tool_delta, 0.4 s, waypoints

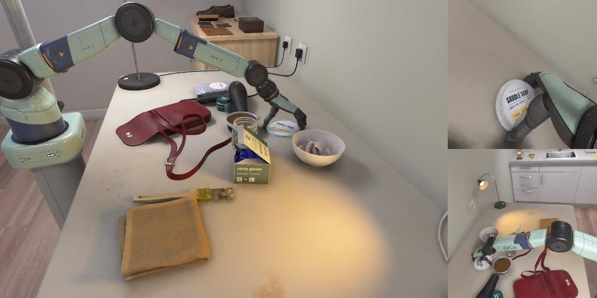R 219 489 880, 3 100 -3, 100 -3 5, 96, tips 15 -23 117, 21 110 122, 4 113 122, -12 109 120, -28 105 102. Camera 497, 0 56 83, 100 0 0

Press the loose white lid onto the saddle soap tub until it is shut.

R499500489501500500500t500501501i500495502m500495502r500497501l499497502
